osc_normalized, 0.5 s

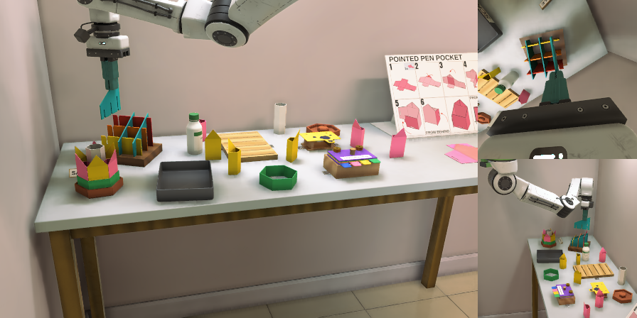R 967 -20 190, -1 0 -100, 90 44 0, 1. Base. Camera -3 646 443, 58 -72 -38, -77 -63 1

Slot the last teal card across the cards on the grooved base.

[-0.004, -0.004, -0.112, 0.000, 0.000, 0.000, 1.00, 0.000, 0.000, 0.000]
